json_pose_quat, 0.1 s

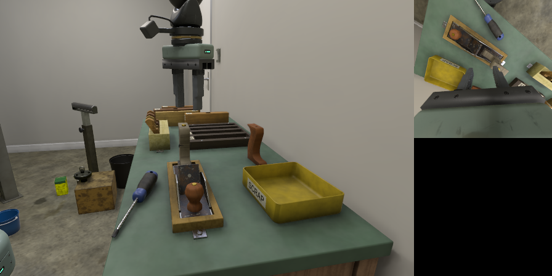R 522 227 202, 1 1 -100, -62 78 1, 45. Camera 464 -307 287, 17 94 -30, 98 -18 0
{"arm": {"position": [0.522, 0.227, 0.202], "rotation": [0.005, -0.329, 0.944, 0.004], "gripper": 0.045}}

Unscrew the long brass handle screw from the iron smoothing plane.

{"arm": {"position": [0.517, 0.264, 0.184], "rotation": [0.001, -0.361, 0.932, 0.003]}}
